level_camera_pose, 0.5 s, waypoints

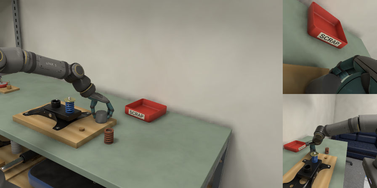R -139 445 937, 0 100 0, 97 0 26, 39, tips 12 16 104, 18 67 105, 3 68 105. Base. Camera 493, 2 34 94, 100 -7 0
R465611484500600500597500526039t500500500i500500500m500500500 B500500500

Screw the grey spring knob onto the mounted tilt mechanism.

R465604484500600500593500536024t503527491i499481496m500490498
